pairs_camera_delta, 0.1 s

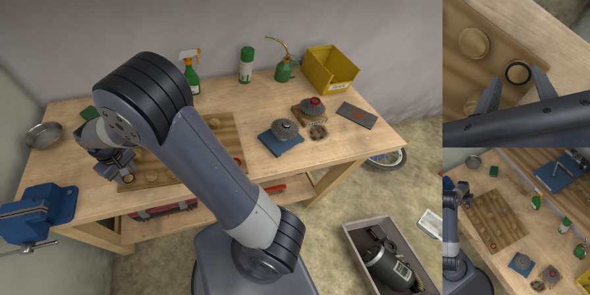R -324 96 692, -1 57 82, -47 72 -51, 48. Camera 668, 0 -57 -82

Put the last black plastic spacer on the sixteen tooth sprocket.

position x=-1 y=+7 z=+5 rotation rx=+0.0 ry=-0.3 rz=+0.2 grip=-15
